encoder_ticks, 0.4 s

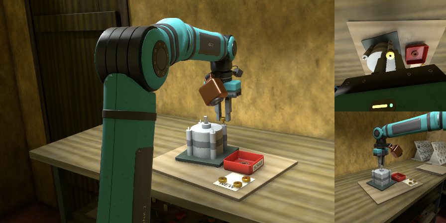R joints -8 11 89 0 80 -172, 765 97 137, 0 0 -100, -1 -100 0, 22. Camera -375 -445 509, 80 54 -26, 54 -84 -7
1959,2175,3059,2047,2955,96,22

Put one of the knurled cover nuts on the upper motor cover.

1959,2177,3070,2047,2941,96,0
